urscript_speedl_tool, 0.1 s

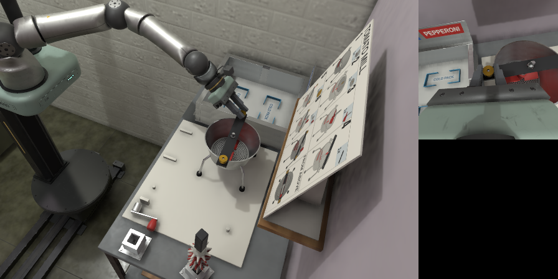R 165 733 721, 73 58 -36, -45 0 -89, 24. Base. Camera 918, 6 78 63, 100 -7 0

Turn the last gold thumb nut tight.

speedl(in_tool([0.001, -0.002, 0.002, -0.60, 0.01, 0.40]), a=5)
rq_move(215)
set_base([0.000, 0.000, 0.00])
